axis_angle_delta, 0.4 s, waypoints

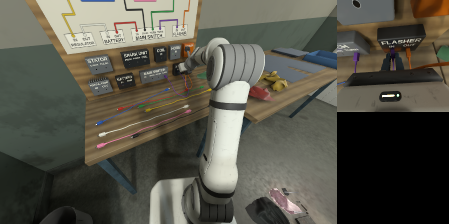R 756 5 898, 66 28 -70, 39 -92 0, 12. Base. Camera 6 144 1255, 71 -5 -70, -7 -100 0

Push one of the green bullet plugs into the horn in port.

position: -0.9 -0.4 0.7; rotation: -0.16 0.97 0.18 0.2; gripper: 2.6
base: 0.0 0.0 0.0
